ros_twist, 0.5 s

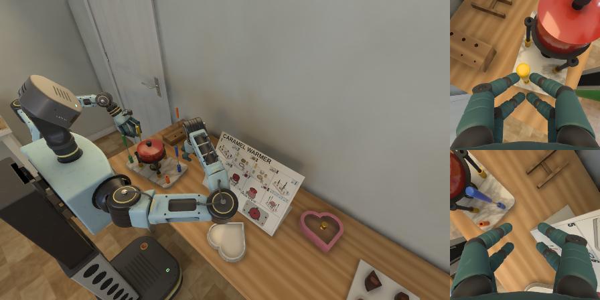R 443 -139 201, 21 25 -94, 79 -61 1, 38, tips 19 -27 131, 19 27 131, -19 27 131, -19 -27 131. L 393 257 153, 21 -49 -85, -92 -38 -1, 14, tips 18 14 131, 19 -15 131, -19 -7 130, -19 10 130. Base. Camera -31 -649 874, 59 43 -68, 61 -79 4

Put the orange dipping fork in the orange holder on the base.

right_twist: {linear: {x: 0.000, y: 0.000, z: 0.000}, angular: {x: 0.00, y: 0.00, z: 0.00}}
right_gripper: {position: 0.038}
right_thumb: {thumb_x: 0.000, thumb_y: 0.000, thumb_z: 0.000}
right_index: {index_x: 0.000, index_y: 0.000, index_z: 0.000}
right_middle: {middle_x: 0.000, middle_y: 0.000, middle_z: 0.000}
right_ring: {ring_x: 0.000, ring_y: 0.000, ring_z: 0.000}
left_twist: {linear: {x: 0.001, y: 0.000, z: -0.001}, angular: {x: 0.00, y: 0.00, z: 0.00}}
left_gripper: {position: 0.026}
left_thumb: {thumb_x: 0.000, thumb_y: 0.008, thumb_z: 0.000}
left_index: {index_x: 0.000, index_y: -0.005, index_z: 0.000}
left_middle: {middle_x: 0.000, middle_y: -0.022, middle_z: 0.000}
left_ring: {ring_x: 0.000, ring_y: 0.017, ring_z: 0.002}
cmd_vel: {linear: {x: 0.000, y: 0.000}, angular: {z: 0.000}}
